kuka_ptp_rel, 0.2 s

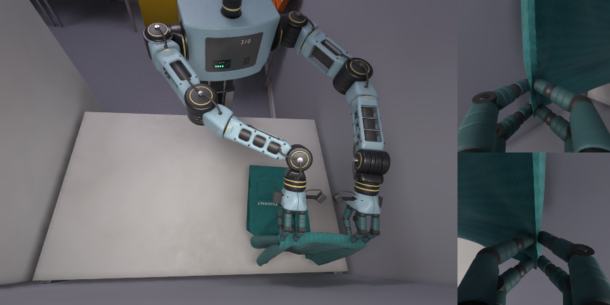R joints 89 -11 -89 39 35 -71 76, 729 6 409, 78 -24 -57, 55 -17 82, 1, tips 17 -7 130, 19 11 131, -19 10 132, -19 -6 130. L joints 90 31 -91 55 -100 35 -167, 787 204 408, 78 -23 -57, -55 17 -82, 0, tips 20 6 128, 19 -10 130, -19 -7 131, -19 10 129. Torso joints 852. Base. Camera 730 -230 1056, -40 19 -90, 26 96 9

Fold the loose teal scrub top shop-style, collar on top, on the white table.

R: PTP_REL {A1 -1.38, A2 -1.91, A3 -1.70, A4 -4.28, A5 -2.83, A6 3.54, A7 1.58}
R: GRIP(0.0)
L: PTP_REL {A1 -2.18, A2 -1.51, A3 0.28, A4 -2.72, A5 -0.91, A6 -5.04, A7 -0.36}
L: GRIP(0.0)
